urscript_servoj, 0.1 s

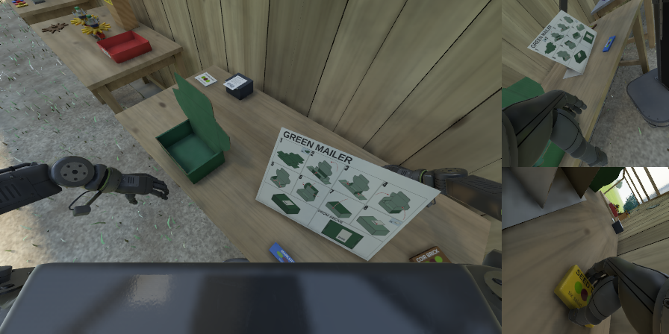R joints 49 71 -93 55 165 -39 -124, 453 -539 833, 22 -14 -97, 61 79 2, 52, tips 12 9 104, 17 73 106, 3 74 106, -11 72 102, -23 71 92. L joints 27 93 -56 124 105 -42 -58, 326 310 961, -2 8 -100, -26 96 8, 74, tips 13 4 104, 18 -83 106, 3 -83 105, -11 -83 102, -23 -82 89. Torso joints 819. Base. Head 0 58. Camera 121 0 1475, 53 0 -85, 0 -100 0
servoj([0.8526, 1.2319, -1.6226, 0.9540, 2.8800, -0.6751, -2.1626]) # right
rq_move(91) # right
set_thumb([0.012, 0.009, 0.104]) # right
set_index([0.017, 0.073, 0.106]) # right
set_middle([0.003, 0.074, 0.106]) # right
set_ring([-0.011, 0.072, 0.102]) # right
set_little([-0.023, 0.071, 0.092]) # right
servoj([0.4670, 1.6255, -0.9855, 2.1596, 1.8350, -0.7372, -1.0181]) # left
rq_move(20) # left
set_thumb([0.013, 0.004, 0.104]) # left
set_index([0.018, -0.083, 0.106]) # left
set_middle([0.003, -0.083, 0.105]) # left
set_ring([-0.011, -0.083, 0.102]) # left
set_little([-0.023, -0.082, 0.089]) # left
set_torso([0.819])
set_base([0.000, 0.000, 0.0000])
set_head([0.0002, 1.0106])

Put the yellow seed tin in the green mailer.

servoj([0.8731, 1.2508, -1.6320, 0.9841, 2.8583, -0.6698, -2.1370]) # right
rq_move(138) # right
set_thumb([0.014, 0.022, 0.103]) # right
set_index([0.017, 0.067, 0.106]) # right
set_middle([0.003, 0.071, 0.105]) # right
set_ring([-0.010, 0.070, 0.102]) # right
set_little([-0.023, 0.070, 0.091]) # right
servoj([0.4676, 1.6245, -0.9846, 2.1595, 1.8342, -0.7388, -1.0164]) # left
set_middle([0.004, -0.083, 0.105]) # left
set_base([0.000, 0.000, 0.0002])
set_head([-0.0018, 1.0101])
